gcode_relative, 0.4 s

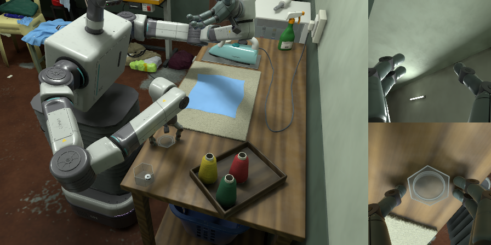R 459 -160 16, -1 0 -100, -87 -50 1, 76, tips 0 -47 146, 12 46 147, -12 46 147. L 581 -114 519, -35 -90 27, 66 -3 75, 79, tips 0 49 145, 12 -48 147, -12 -47 147. Camera 769 -865 800, -23 70 -67, 95 31 0

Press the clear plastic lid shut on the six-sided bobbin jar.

T1 G91 G1 X-0.2 Y0.2 Z5.0 A0.0 B0.0 C0.0 S65.9
T1 M100 (thumb) 0.0 3.2 -0.1
T1 M100 (index) 0.0 -4.8 -0.4
T1 M100 (middle) 0.0 -3.9 -0.4
T2 G91 G1 X0.0 Y0.1 Z0.0 A0.0 B0.0 C0.0 S79.8
